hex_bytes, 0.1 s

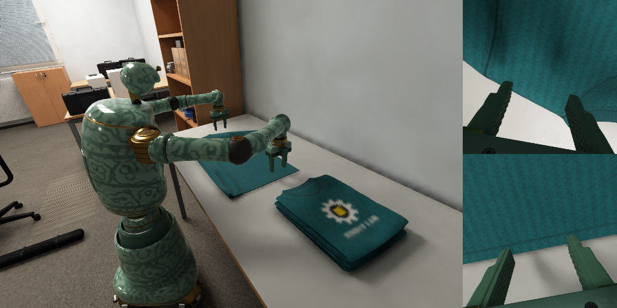R 166 567 885, -2 100 -1, 88 2 48, 59. L -123 567 1426, -2 100 0, -88 -1 -47, 59. Base. Camera 623, -4 48 88, 100 9 0

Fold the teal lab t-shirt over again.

80280B7FE8008008007738027F8806800800800765800800800
